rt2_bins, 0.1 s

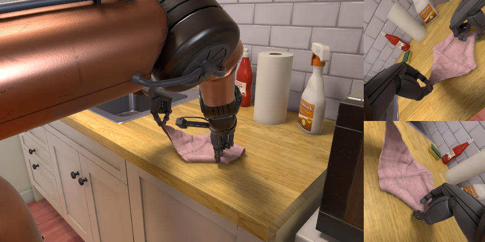R 629 76 21, 1 1 -100, 79 61 1, 11, tips 13 22 104, 12 56 105, 5 37 63, -8 34 55. L 551 227 85, 0 0 -100, -98 -18 0, 0, tips 13 -33 103, 14 -46 103, 6 -37 55, -9 -35 48. Camera 179 -418 385, 52 77 -37, 82 -57 -2

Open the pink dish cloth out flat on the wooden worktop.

0 127 128 126 128 128 128 219 128 128 128 128 128 128 128 128 128 128 128 128 128 128 128 128 128 128 255 128 128 128 128 128 128 128 128 128 128 128 128
